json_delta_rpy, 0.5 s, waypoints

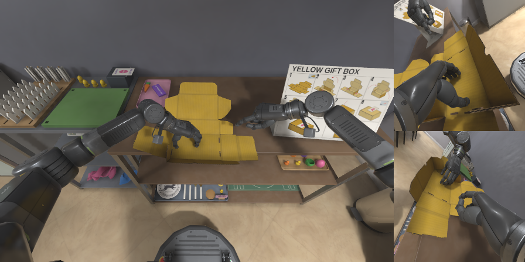R 492 -220 919, 16 23 -96, 26 93 27, 0, tips 33 78 95, 29 110 121, 5 40 64, -10 38 58, -22 37 55. L 460 45 844, -1 0 -100, -14 99 0, 68, tips 15 -5 124, 21 -88 125, 4 -88 125, -12 -89 122, -27 -91 109. Base. Head 0 49. Camera 84 -1 1395, 63 0 -77, 1 -100 0

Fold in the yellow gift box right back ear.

{"right": {"position": {"x": 10.0, "y": -12.0, "z": -7.7}, "rotation": {"roll": 3.8, "pitch": -3.4, "yaw": -2.1}, "thumb": {"thumb_x": 0.6, "thumb_y": -0.1, "thumb_z": 0.3}, "index": {"index_x": 0.2, "index_y": 0.7, "index_z": -0.1}, "middle": {"middle_x": 0.4, "middle_y": -0.3, "middle_z": 0.2}, "ring": {"ring_x": -0.1, "ring_y": -0.6, "ring_z": 0.7}, "little": {"little_x": 0.4, "little_y": 0.0, "little_z": 0.2}}, "left": {"position": {"x": -1.2, "y": 0.1, "z": -19.8}, "rotation": {"roll": 0.0, "pitch": -0.2, "yaw": 0.0}, "thumb": {"thumb_x": 0.0, "thumb_y": -0.2, "thumb_z": 0.0}, "index": {"index_x": -0.2, "index_y": -0.2, "index_z": 0.0}, "middle": {"middle_x": 0.2, "middle_y": -0.5, "middle_z": -0.1}, "ring": {"ring_x": -0.1, "ring_y": 0.1, "ring_z": 0.0}, "little": {"little_x": 0.0, "little_y": 0.0, "little_z": 0.1}}, "head": {"pan": -0.1, "tilt": -0.1}}
